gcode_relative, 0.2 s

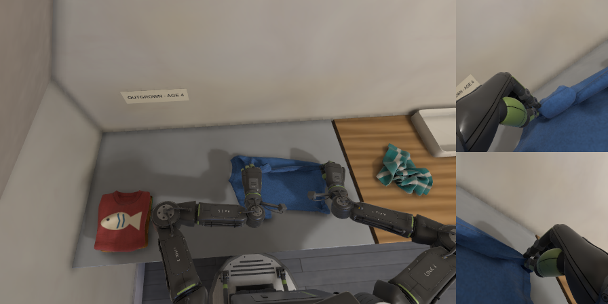R 537 -296 38, 54 -11 -84, 82 -18 55, 0, tips 15 41 125, 22 53 126, 2 49 125, -12 47 122, -27 49 109. L 531 13 64, 62 -5 -78, -78 5 -62, 0, tips 13 -40 124, 22 -48 125, 3 -49 125, -13 -47 122, -28 -49 109. Base. Camera 181 147 920, 46 -3 -89, -6 -100 0

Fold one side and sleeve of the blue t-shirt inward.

T1 G91 G1 X-0.2 Y-0.2 Z-2.3
T2 G91 G1 X-5.3 Y1.0 Z-7.3 A0.0 B-1.4 C0.8 S0.5
